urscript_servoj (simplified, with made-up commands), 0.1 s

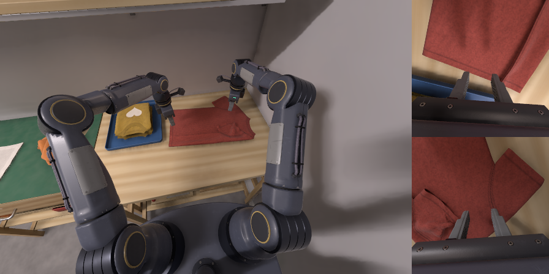R joints 3 54 2 53 -19 70 -65, 645 -239 865, 4 7 -100, 93 -36 2, 40. L joints 3 55 31 70 -44 70 -40, 586 84 867, 3 -7 -100, -97 -24 -1, 40. Torso joints 448. Base. Head -9 54. Camera 46 -11 1451, 57 -9 -82, -15 -99 0
right: servoj([0.0481, 0.9480, 0.0368, 0.9274, -0.3275, 1.2277, -1.1390])
right: rq_move(163)
left: servoj([0.0454, 0.9582, 0.5419, 1.2137, -0.7678, 1.2266, -0.6931])
left: rq_move(161)
set_torso([0.448])
set_base([0.000, 0.000, 0.0000])
set_head([-0.1489, 0.9503])

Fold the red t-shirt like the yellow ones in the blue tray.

right: servoj([0.0492, 0.9546, 0.0267, 0.9058, -0.2969, 1.1888, -1.0341])
left: servoj([0.0341, 0.9647, 0.5209, 1.1807, -0.7520, 1.1971, -0.5863])
left: rq_move(168)
set_head([-0.1517, 0.9475])
